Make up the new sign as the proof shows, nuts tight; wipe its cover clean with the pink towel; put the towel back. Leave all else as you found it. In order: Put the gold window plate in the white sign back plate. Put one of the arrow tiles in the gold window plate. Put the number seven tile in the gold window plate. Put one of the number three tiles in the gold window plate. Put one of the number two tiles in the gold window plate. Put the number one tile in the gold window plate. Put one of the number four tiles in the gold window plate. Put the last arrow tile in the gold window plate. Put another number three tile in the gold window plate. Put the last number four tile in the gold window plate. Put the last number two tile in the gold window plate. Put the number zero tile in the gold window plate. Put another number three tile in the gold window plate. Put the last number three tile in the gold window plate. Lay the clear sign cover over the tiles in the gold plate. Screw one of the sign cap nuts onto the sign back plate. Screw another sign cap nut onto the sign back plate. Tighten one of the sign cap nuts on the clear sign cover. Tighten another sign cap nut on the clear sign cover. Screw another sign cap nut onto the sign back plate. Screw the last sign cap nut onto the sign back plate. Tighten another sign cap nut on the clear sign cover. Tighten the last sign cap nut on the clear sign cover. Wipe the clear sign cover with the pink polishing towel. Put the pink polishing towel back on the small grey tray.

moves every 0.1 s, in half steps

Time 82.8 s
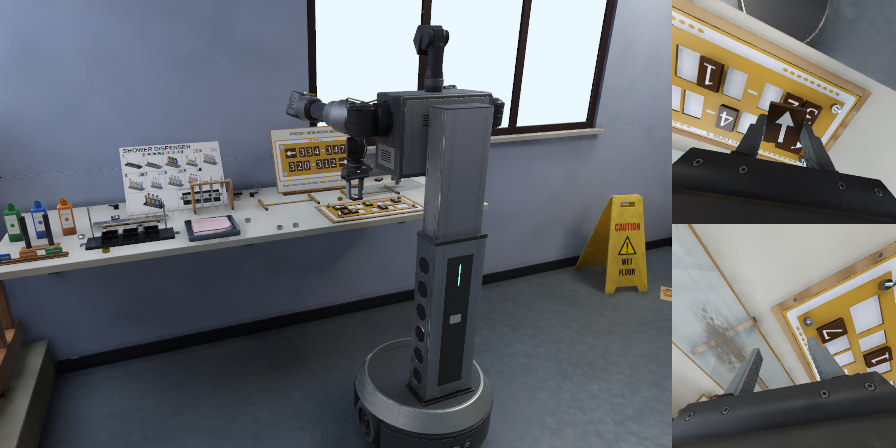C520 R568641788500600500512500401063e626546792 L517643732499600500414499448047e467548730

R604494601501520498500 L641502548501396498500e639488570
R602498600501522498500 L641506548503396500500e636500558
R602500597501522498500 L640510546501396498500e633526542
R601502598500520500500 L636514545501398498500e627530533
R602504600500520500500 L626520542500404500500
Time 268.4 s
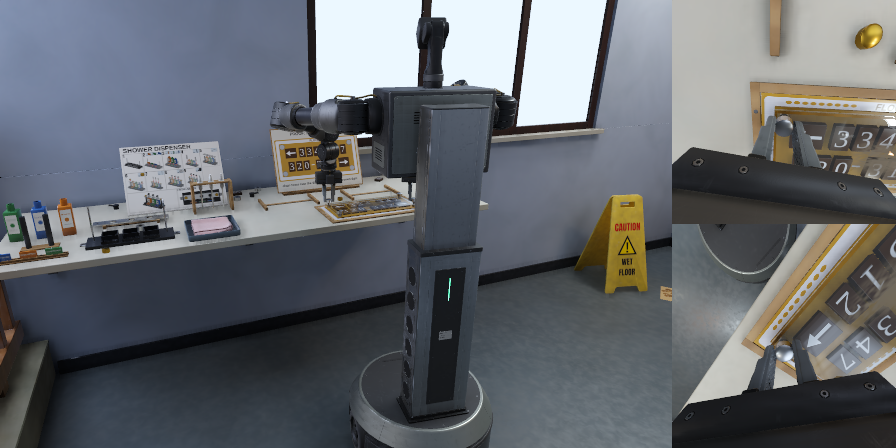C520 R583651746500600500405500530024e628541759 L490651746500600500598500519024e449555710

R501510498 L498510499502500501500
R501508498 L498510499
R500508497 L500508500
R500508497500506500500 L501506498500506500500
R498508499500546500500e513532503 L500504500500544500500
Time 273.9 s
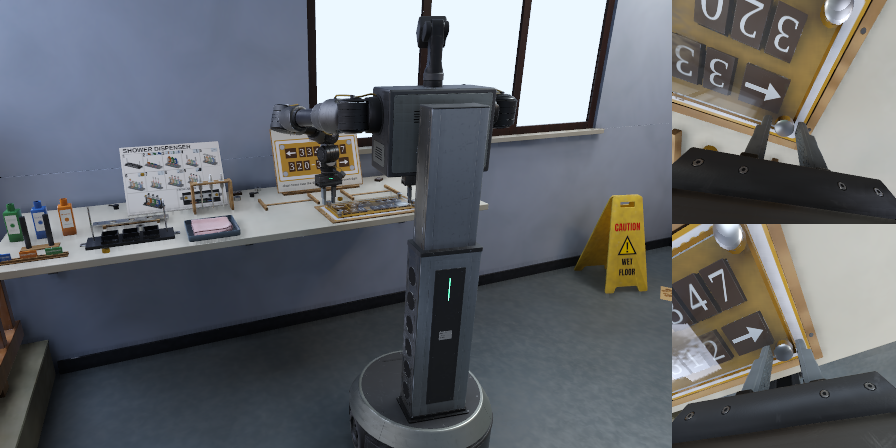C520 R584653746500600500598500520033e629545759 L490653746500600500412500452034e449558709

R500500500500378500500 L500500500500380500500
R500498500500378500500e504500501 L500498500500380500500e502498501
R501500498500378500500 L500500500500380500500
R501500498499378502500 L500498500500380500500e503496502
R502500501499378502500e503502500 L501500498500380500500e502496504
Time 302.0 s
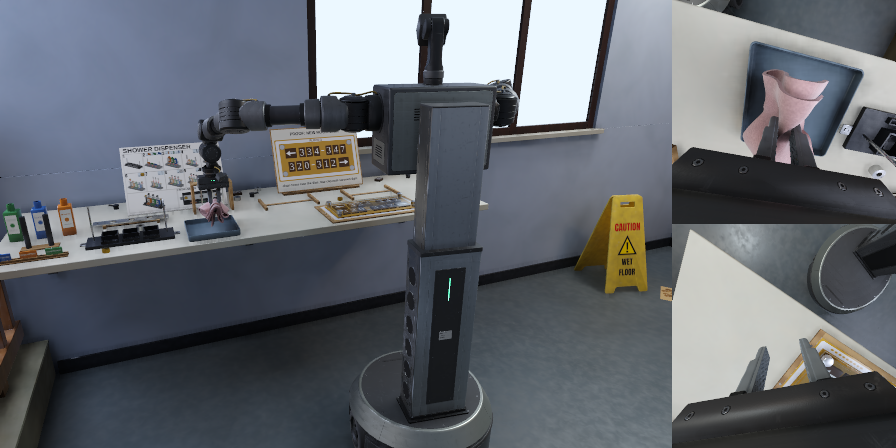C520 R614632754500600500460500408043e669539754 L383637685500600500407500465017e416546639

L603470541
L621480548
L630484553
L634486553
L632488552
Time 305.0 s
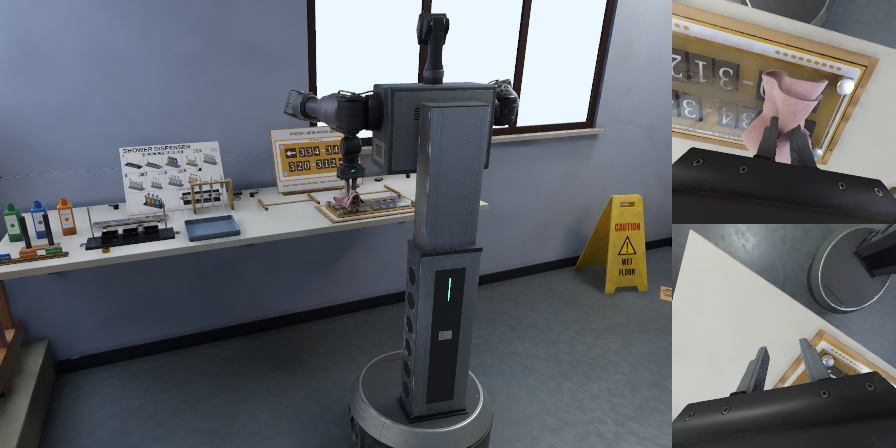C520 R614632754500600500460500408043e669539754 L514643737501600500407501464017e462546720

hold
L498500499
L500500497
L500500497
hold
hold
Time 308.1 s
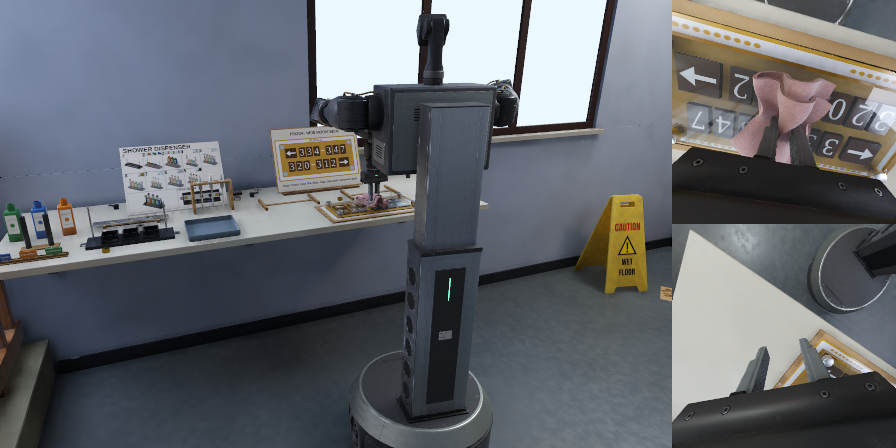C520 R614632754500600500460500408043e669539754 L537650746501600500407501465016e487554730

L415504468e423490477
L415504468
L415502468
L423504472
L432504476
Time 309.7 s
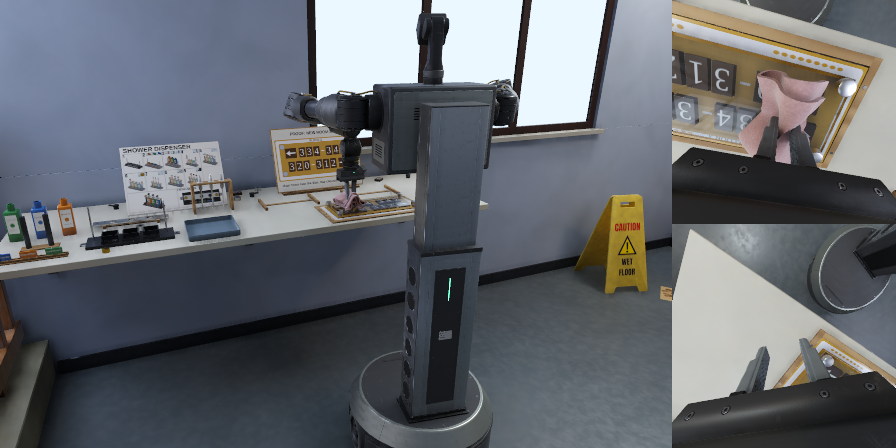C520 R614632755500600500460500408043e669539754 L513644737501600500407501464016e462548720

L466440485
L436448474
L408462465e422464440
L384474456e406472419
L372482449e400478404
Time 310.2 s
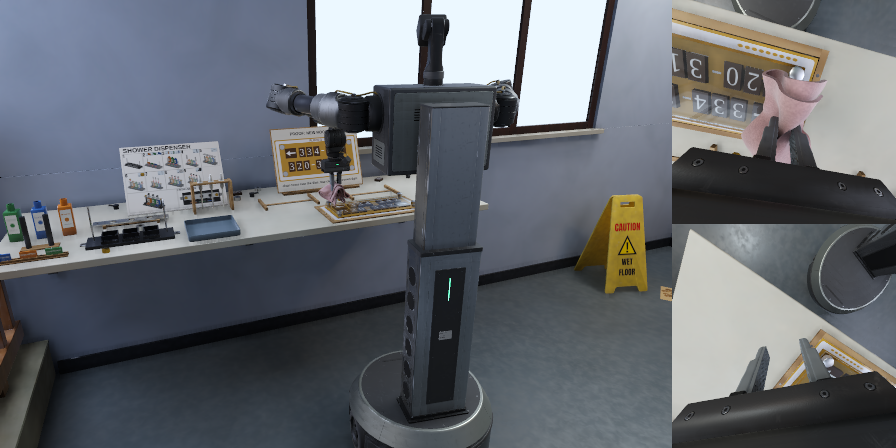C520 R614632754500600500460500408043e669539754 L494634730501600500407501464016e447539709

L369486446
L366488447
L367492445
L366490447
L366492447
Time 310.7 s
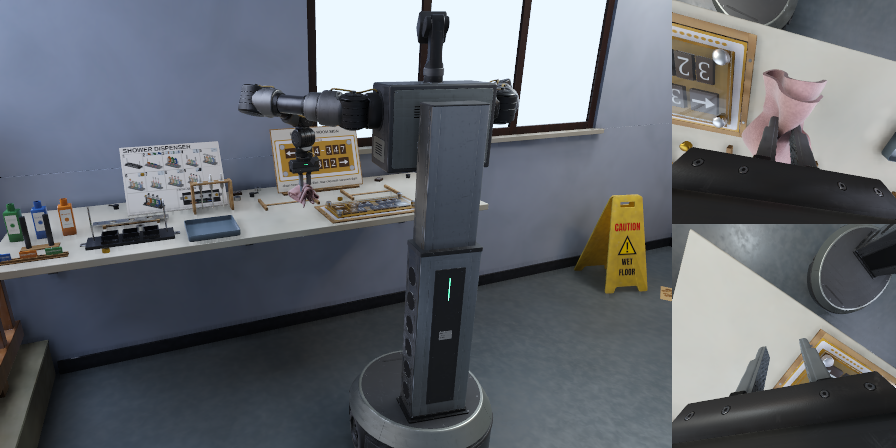C520 R614632754500600500460500408043e668538755 L463631717501600500406501465016e426538680

L366494447
L366496447
L368498448
L366500447
L366502449
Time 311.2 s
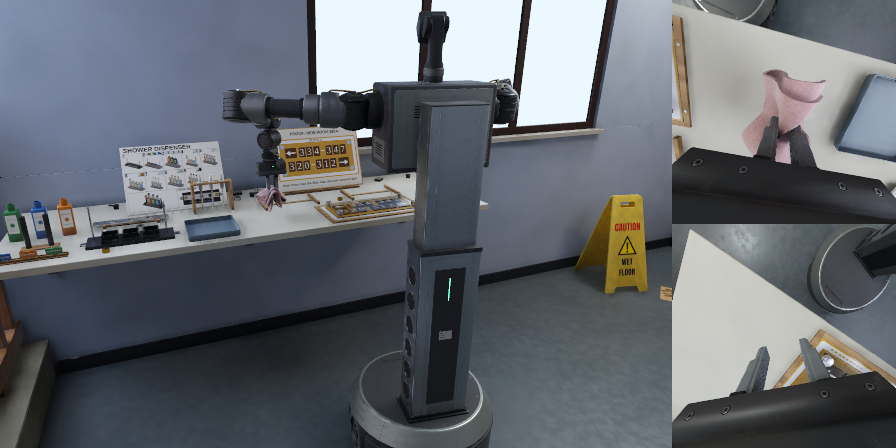C520 R614632754500600500460500408043e669538755 L431631704501600500407501465016e417540652

L365504448
L366506447
L366508447
L366510447
L368512448
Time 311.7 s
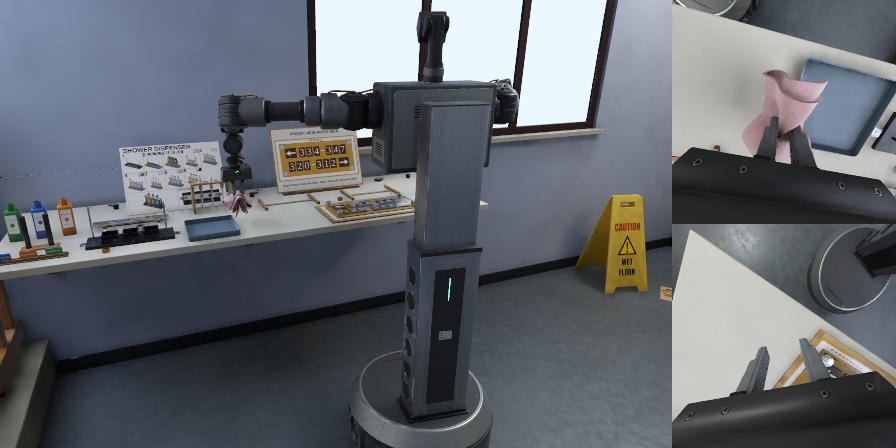C520 R614632754500600500460500408043e668538755 L400633691501600500407501464016e415543638

L371514450
L390522458
L411530467
L442544479
L466554491
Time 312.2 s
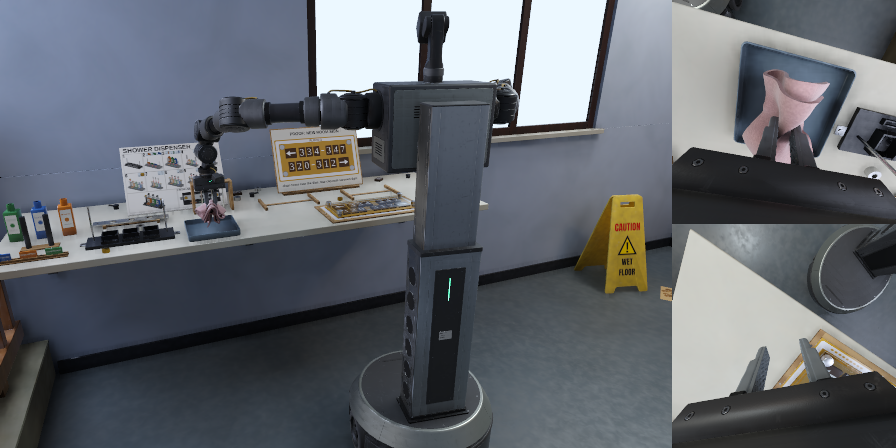C520 R614632754500600500460500408043e668538755 L378640682501600500407501464016e416545641

L488562498
L497562500
L500558500
L500550500
L502538501
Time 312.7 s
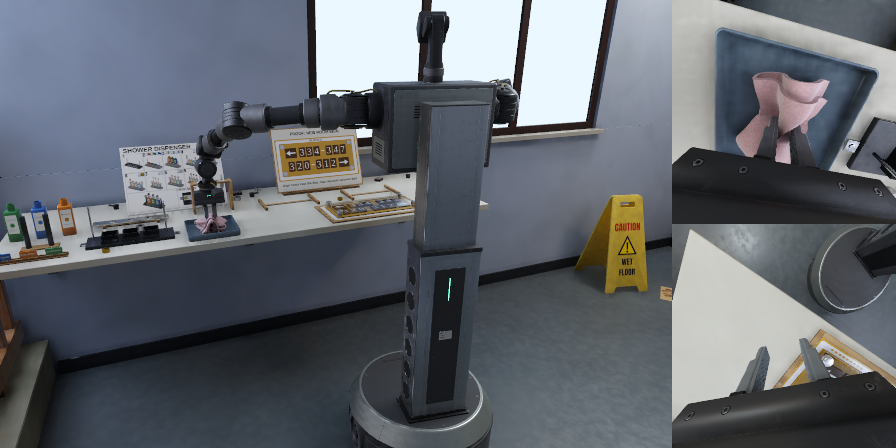C520 R614632754500600500460500408043e668538755 L377653682501600500407500464016e416550647

L502524501
L500512500
hold
L498508499
hold
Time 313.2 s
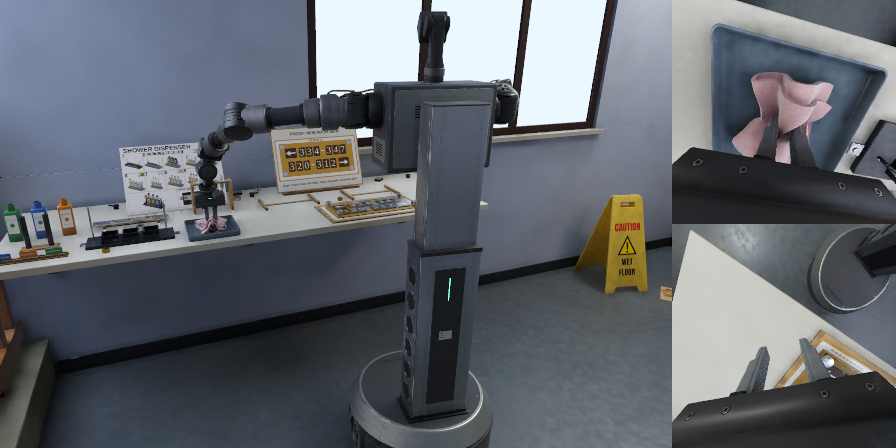C520 R614632754500600500460500408043e668538755 L377655682501600500407501464016e416552648

hold
L498506499500500500540
L498506499500500500540
L498508499500500500540
L500506500500500500540
L502504501500500500540
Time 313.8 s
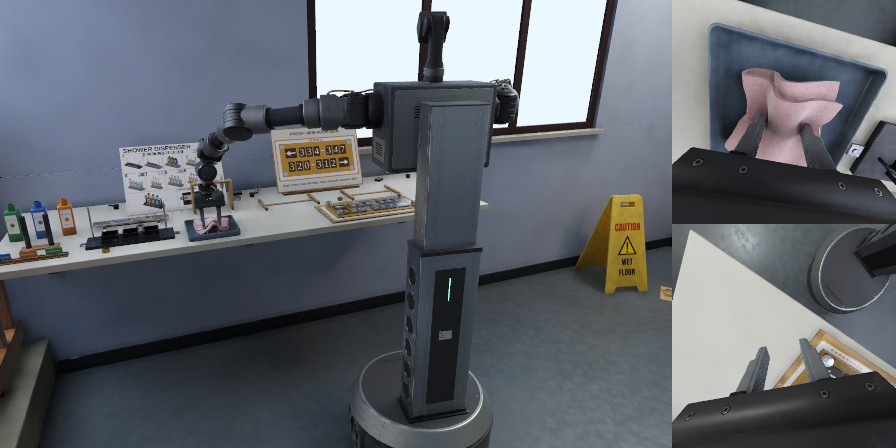C520 R614632754500600500460500408043e668538755 L377655682501600500407501464049e416552648

L502502501500500500534
hold
hold
hold
hold
L500500500
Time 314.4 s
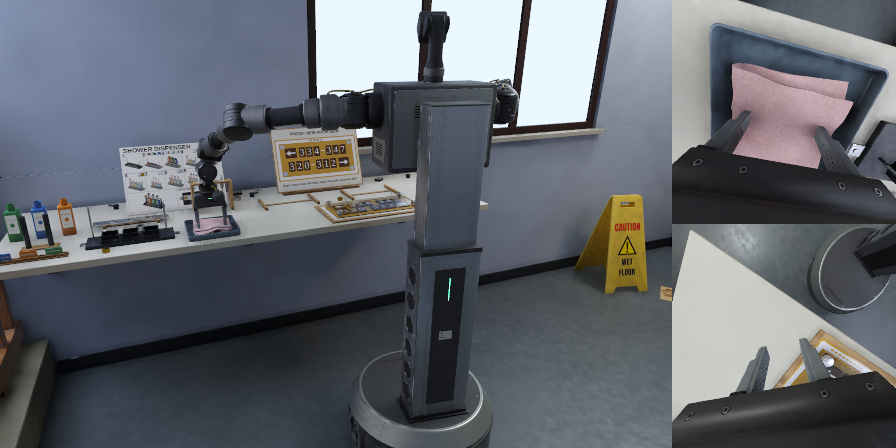C520 R614632754500600500460500408043e668538755 L377655682501600500407501464089e416552648

L500492500
L500476500
L498456499
L500436500
L501420498
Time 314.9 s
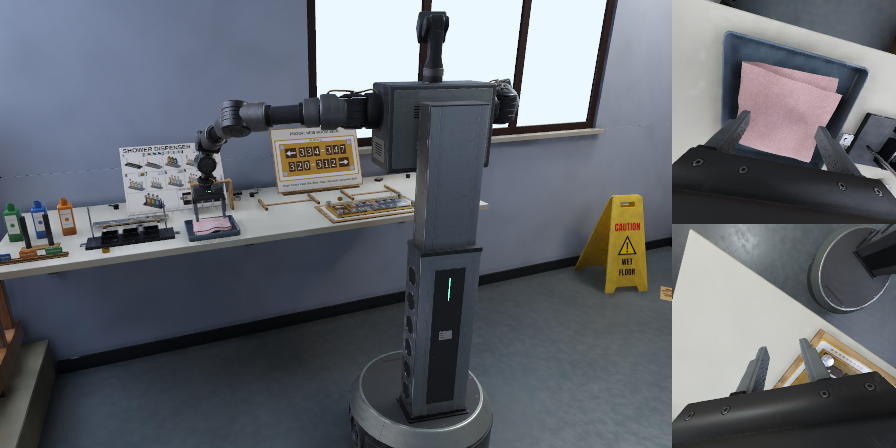C520 R614632754500600500460500408043e668538755 L377646682500600500407501464090e416549644

L503412500
L500408500
L500416500
L500424500
L500442500
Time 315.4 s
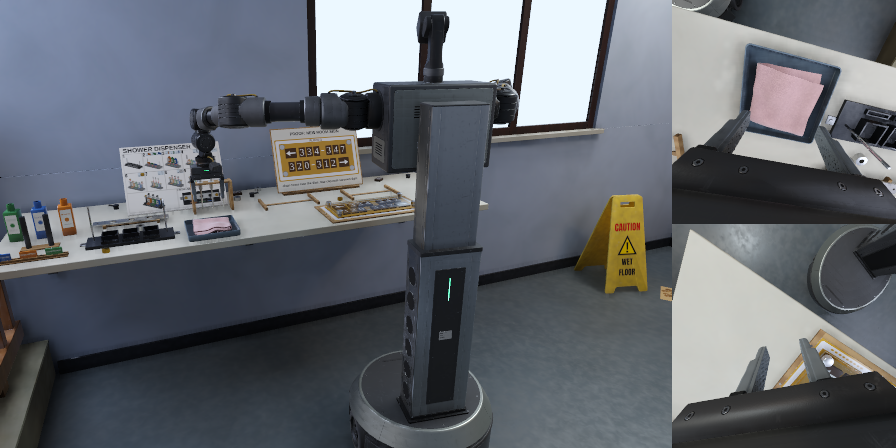C520 R614632754500600500460500408043e668538755 L377627682500600501407501464090e416543638

L500458500
L502476501
hold
hold
hold
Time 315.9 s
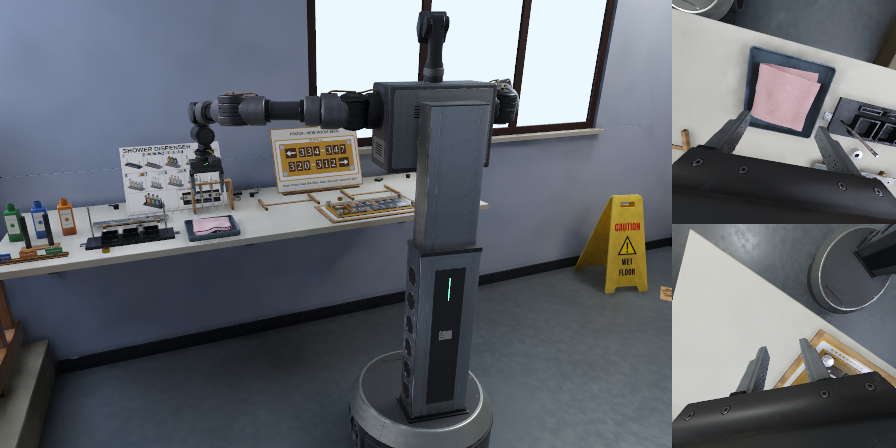C520 R614632754500600500460500408043e668538755 L377622682501600500407501464090e416541638

L500500500
hold
hold
hold
hold
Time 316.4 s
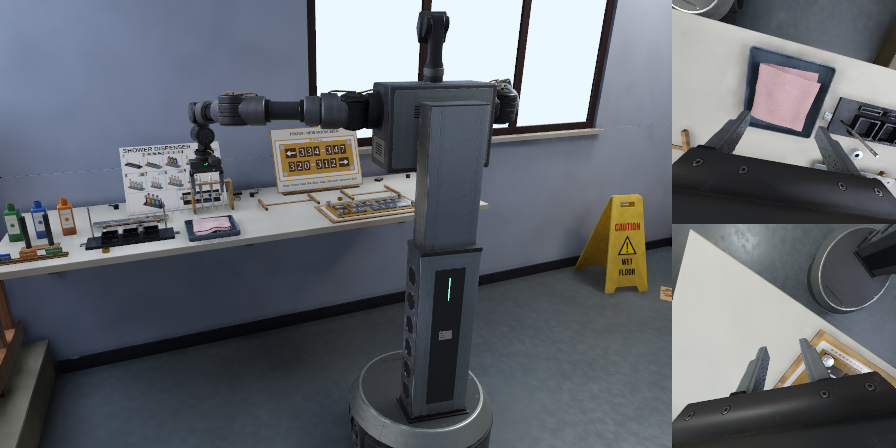C520 R614632754500600500460500408043e668538755 L377622682501600500407501464090e416541638

hold
hold
hold
hold
hold
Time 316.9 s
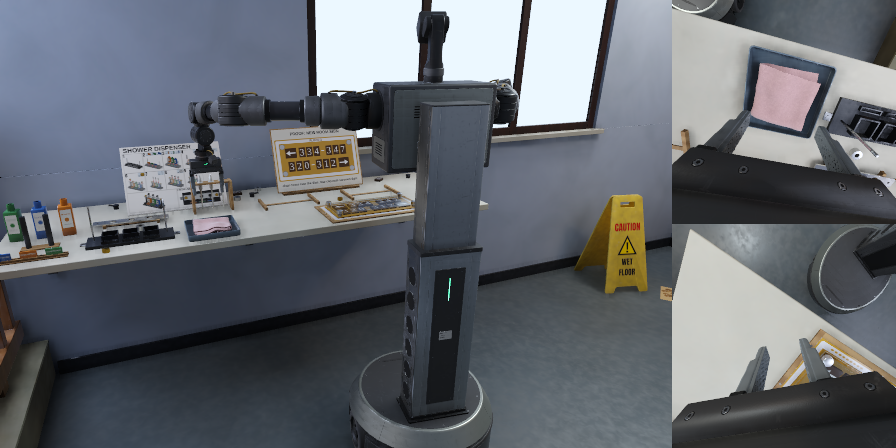C520 R614632754500600500460500408043e668538755 L377622682501600500407501464090e416541638

done
